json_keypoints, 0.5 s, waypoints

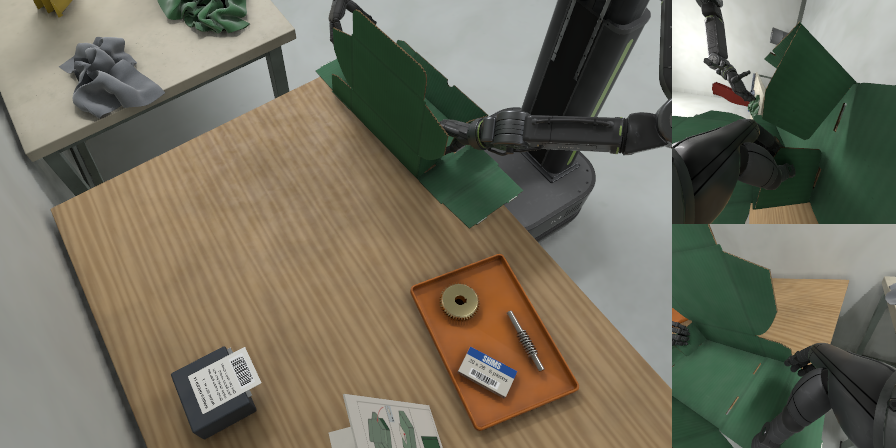R 471 -238 886, -27 64 -72, 96 17 -21, 81, tips 12 -11 103, 18 89 104, 3 90 105, -11 90 102, -24 88 86. L 492 123 829, 56 -13 -82, 9 99 -10, 0, tips 13 -36 104, 17 -45 105, 3 -44 105, -11 -42 102, -23 -49 91. Base. Camera 1035 694 1872, -21 -45 -87, -85 52 -6
{"right": {"points": [503.5, -315.0, 972.1, 422.9, -246.3, 896.6, 519.8, -229.5, 875.4], "thumb": [12.2, -11.1, 102.9], "index": [17.5, 89.5, 104.0], "middle": [3.1, 89.8, 104.8], "ring": [-10.5, 90.2, 102.1], "little": [-23.7, 87.9, 85.7]}, "left": {"points": [425.2, 138.6, 927.9, 492.8, 132.4, 828.4, 491.1, 112.6, 830.5], "thumb": [12.5, -35.7, 103.5], "index": [17.4, -45.4, 105.4], "middle": [3.3, -43.7, 104.5], "ring": [-10.9, -41.7, 101.7], "little": [-23.2, -49.3, 91.1]}, "base": [0.0, 0.0, 0.000]}

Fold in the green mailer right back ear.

{"right": {"points": [555.8, -332.8, 939.0, 480.0, -246.5, 878.0, 574.4, -246.8, 843.2], "thumb": [12.3, -11.0, 102.9], "index": [17.8, 89.0, 104.3], "ring": [-10.6, 89.9, 102.2], "little": [-23.7, 87.8, 85.8]}, "left": {"points": [424.2, 138.9, 922.4, 490.7, 132.7, 822.3, 489.0, 112.9, 824.3], "thumb": [18.4, -66.8, 85.5], "index": [15.4, -18.4, 88.4], "middle": [4.2, -33.6, 98.5], "ring": [-9.6, -36.1, 99.0], "little": [-23.0, -49.3, 91.1]}, "base": [0.2, 0.0, 0.000]}
